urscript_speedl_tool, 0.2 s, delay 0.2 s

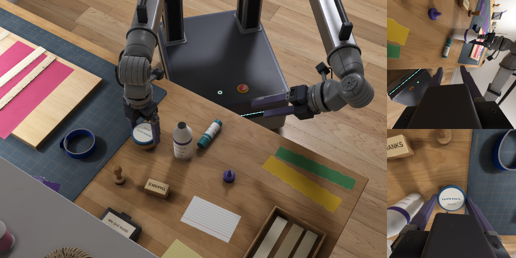R -145 1078 761, 0 100 0, -79 0 62, 71. L 154 980 758, -77 59 25, -62 -78 -6, 44. Camera 1116, -1 81 58, 100 2 0

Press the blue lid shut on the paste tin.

speedl(in_tool([0.001, 0.003, 0.019, 0.00, 0.00, 0.00]), a=5) # right
rq_move(61) # right
speedl(in_tool([0.004, -0.016, 0.007, 0.00, 0.00, 0.00]), a=5) # left
rq_move(116) # left
